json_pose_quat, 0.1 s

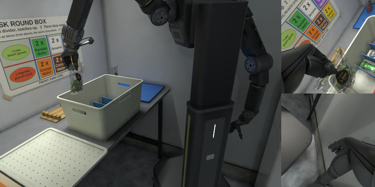R -40 -270 572, -21 0 -98, 98 0 -21, 81, tips 13 -10 103, 18 89 104, 3 90 105, -11 90 102, -24 88 86. L 132 622 1062, 0 0 -100, -92 -39 0, 0, tips 18 -30 106, 18 -43 106, 3 -40 106, -10 -39 103, -23 -40 92. Base. Camera -830 554 1317, 88 -24 -41, -28 -96 -3
{"right": {"position": [-0.040, -0.270, 0.572], "rotation": [0.075, -0.704, -0.703, 0.073], "gripper": 0.081, "thumb": [0.013, -0.010, 0.103], "index": [0.018, 0.089, 0.104], "middle": [0.003, 0.090, 0.105], "ring": [-0.011, 0.090, 0.102], "little": [-0.024, 0.088, 0.086]}, "left": {"position": [0.132, 0.622, 1.062], "rotation": [0.000, 0.834, -0.551, 0.002], "gripper": 0.000, "thumb": [0.018, -0.030, 0.106], "index": [0.018, -0.043, 0.106], "middle": [0.003, -0.040, 0.106], "ring": [-0.010, -0.039, 0.103], "little": [-0.023, -0.040, 0.092]}, "base": [0.000, 0.000, 0.000]}

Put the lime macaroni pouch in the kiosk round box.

{"right": {"position": [-0.040, -0.269, 0.573]}, "left": {"position": [0.133, 0.621, 0.992], "thumb": [0.013, -0.040, 0.103], "index": [0.017, -0.037, 0.104], "middle": [0.004, -0.038, 0.105], "ring": [-0.010, -0.039, 0.102], "little": [-0.023, -0.040, 0.091]}}
